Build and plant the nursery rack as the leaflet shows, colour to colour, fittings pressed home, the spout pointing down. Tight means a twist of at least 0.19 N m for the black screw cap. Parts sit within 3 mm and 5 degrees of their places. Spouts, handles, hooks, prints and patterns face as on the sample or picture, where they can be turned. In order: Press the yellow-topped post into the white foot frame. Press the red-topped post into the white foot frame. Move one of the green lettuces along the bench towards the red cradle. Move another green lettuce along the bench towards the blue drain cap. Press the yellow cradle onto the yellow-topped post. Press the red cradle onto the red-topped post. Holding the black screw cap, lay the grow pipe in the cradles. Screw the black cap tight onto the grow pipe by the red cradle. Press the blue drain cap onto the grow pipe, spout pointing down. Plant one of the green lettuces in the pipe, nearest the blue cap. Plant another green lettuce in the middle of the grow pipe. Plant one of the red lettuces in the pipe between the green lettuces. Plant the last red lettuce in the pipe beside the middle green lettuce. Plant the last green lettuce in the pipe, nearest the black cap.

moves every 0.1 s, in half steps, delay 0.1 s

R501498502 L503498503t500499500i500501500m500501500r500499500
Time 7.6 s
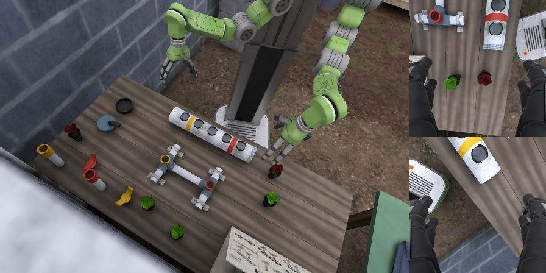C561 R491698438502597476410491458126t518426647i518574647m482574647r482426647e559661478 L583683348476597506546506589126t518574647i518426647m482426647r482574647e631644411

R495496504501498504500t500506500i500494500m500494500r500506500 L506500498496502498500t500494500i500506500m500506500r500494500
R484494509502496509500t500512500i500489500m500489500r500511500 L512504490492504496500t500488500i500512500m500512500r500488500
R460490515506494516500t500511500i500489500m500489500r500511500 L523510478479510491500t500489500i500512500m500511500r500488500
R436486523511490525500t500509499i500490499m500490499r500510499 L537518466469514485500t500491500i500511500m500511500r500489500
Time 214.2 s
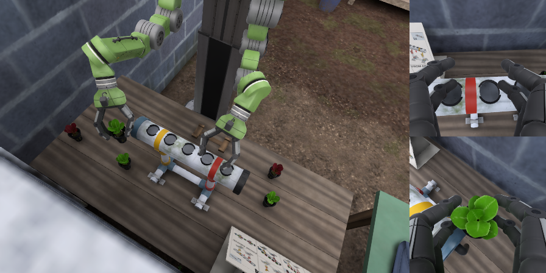C561 R448672349515576436402501479044t519470647i518530647m482531647r482469647e463658455 L525670326456562435417500556065t518541646i518459646m482460646r482541646e563683423

R587448526499484498500
R584464530499484498500
R577480529499486498500m500494498r500506498
R556492524501490497500r500507498
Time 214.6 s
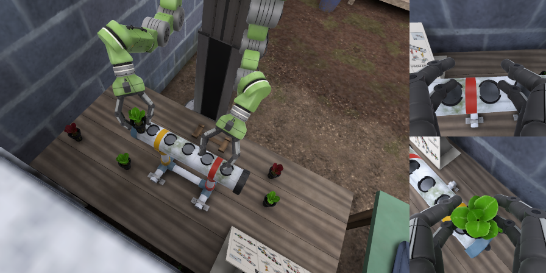C561 R465663355522575437405501468044t519470647i518530647m482531647r482469647e469656457 L525670326456562435417500556065t518541646i518459646m482460646r482541646e563683423

R534498518501494497500
R515500510
hold
hold
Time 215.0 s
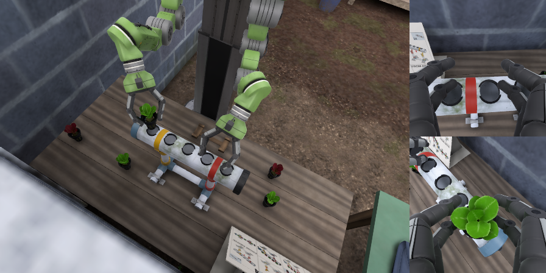C561 R472662357525575438406502465044t519470647i518530647m482531646r482469646e472657459 L525670326456562435417500556065t518541646i518459646m482460646r482541646e563683423

hold
hold
Rm500493499r500507499
hold
R500498504
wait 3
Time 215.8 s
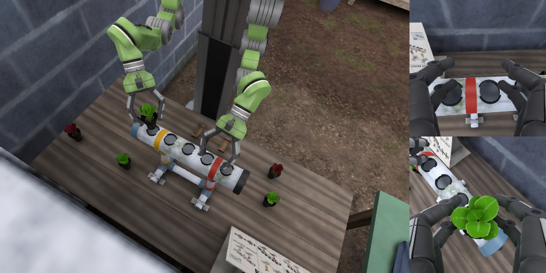C561 R472662357525575439406503465044t519470647i518530647m482531647r482469647e472657459 L525670326456562435417500556065t518541646i518459646m482460646r482541646e563683423

R500504504r500508499
R500510504
R500516504m500492499
R500520504502500499500
R500520504
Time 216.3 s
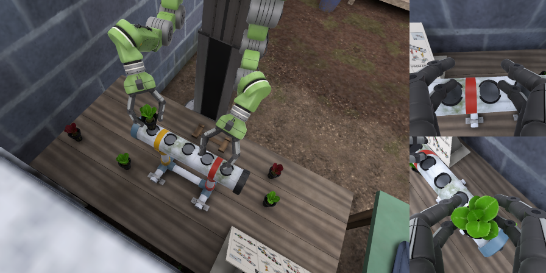C561 R472664358525575439406503465044t519470647i518530647m482531647r482470647e472658460 L525670326456562435417500556065t518541646i518459646m482460646r482541646e563683423

R499518503
R501516502m500492498r500508498
R501516502
R502522504
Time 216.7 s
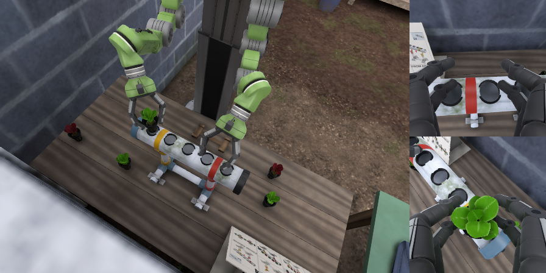C561 R472668358526575439406504465044t519470647i518530647m482531647r482469647e472660461 L525670326456562435417500556065t518541646i518459646m482460646r482541646e563683423

R501530502
R501532502
R499526503
R499522503
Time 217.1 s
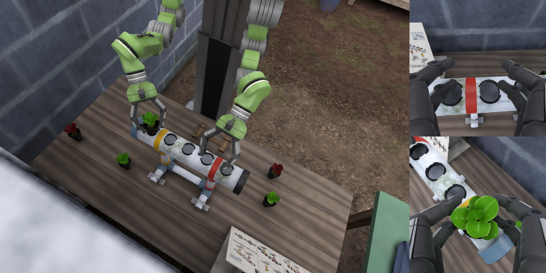C561 R472673358526575439406504465044t519470647i518530647m482531647r482469647e473663462 L525670326456562435417500556065t518541646i518459646m482460646r482541646e563683423

R499516503
R501510502m500491499
R502506504t500497500i500502500m500494499r500506499
Rt500492500i500508500m500500499r500499499
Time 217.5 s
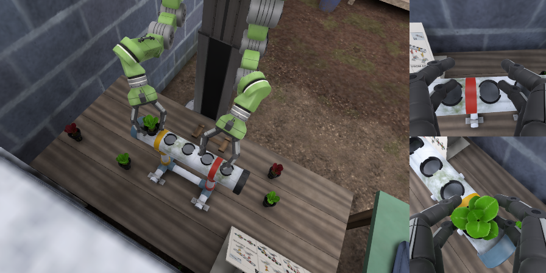C561 R472678357526575439406504465044t519470647i518530647m482531647r482469647e473665463 L525670326456562435417500556065t518541646i518459646m482460646r482541646e563683423

Rm500501499r500498499
R499498503m500502499r500497499
Rm500503500r500497500
Rm500505501r500496501
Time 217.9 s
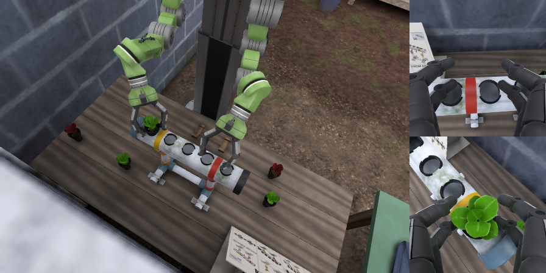C561 R473679357526575439406503465059t519463647i518537647m482532646r482467646e473665463 L525670326456562435417500556065t518541646i518459646m482460646r482541646e563683423

Rm500505501r500496501
hold
Rr500498500
hold
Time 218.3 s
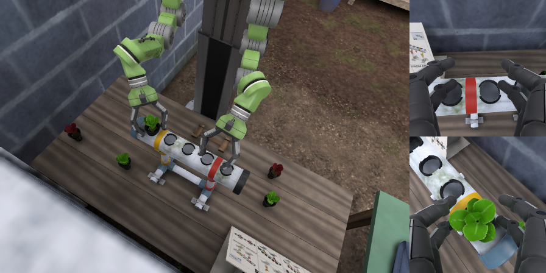C561 R472679357526575439406503465060t519462647i518538647m482537647r482463647e473665463 L525670326456562435417500556065t518541646i518459646m482460646r482541646e563683423

hold
R497488511t500497500i500503500m500503500r500497500
R493476522
R487456539m500503500e495490512
